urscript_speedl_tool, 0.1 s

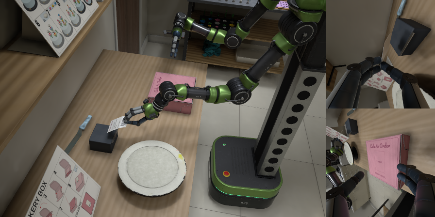R 114 1003 1583, -15 71 -69, 9 71 70, 74, tips 0 -46 145, 12 44 146, -12 45 146. L -110 1036 1037, -91 30 -29, 31 95 0, 0, tips 0 7 144, 12 -5 146, -12 -6 146. Base. Camera 1221, 4 68 74, 100 -5 0

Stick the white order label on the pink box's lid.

speedl(in_tool([0.000, 0.000, 0.000, 0.00, 0.00, 0.00]), a=5) # right
rq_move(107) # right
set_thumb([0.000, 0.000, 0.000]) # right
set_index([0.000, 0.000, 0.000]) # right
set_middle([0.000, 0.000, 0.000]) # right
speedl(in_tool([0.001, -0.007, -0.003, 0.00, 0.00, 0.00]), a=5) # left
rq_move(255) # left
set_thumb([0.000, 0.000, 0.000]) # left
set_index([0.000, 0.000, 0.000]) # left
set_middle([0.000, 0.000, 0.000]) # left
set_base([0.000, 0.000, 0.00])
